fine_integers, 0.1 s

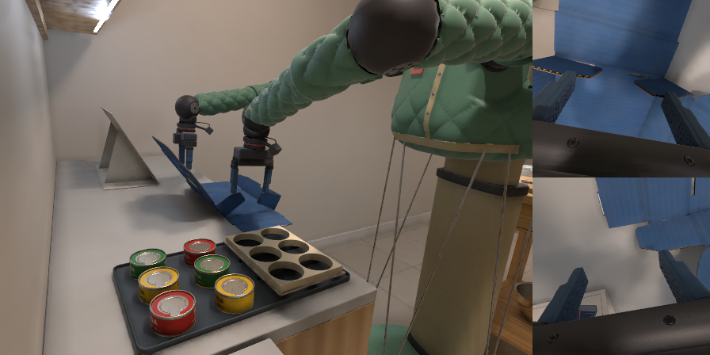R 832 -407 936, 6 5 -100, -22 98 4, 80. L 666 -79 932, 7 2 -100, 97 22 7, 96. Base. Camera 904 800 1204, -30 -92 -25, -95 30 5
83189,-40745,93555,-3364,30611,705,8000,66574,-7854,93236,19352,24234,926,9598,0,0,0

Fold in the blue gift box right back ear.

86041,-40908,93254,-3339,30324,902,8000,66550,-7767,92380,19302,24251,928,9692,1,-6,-1
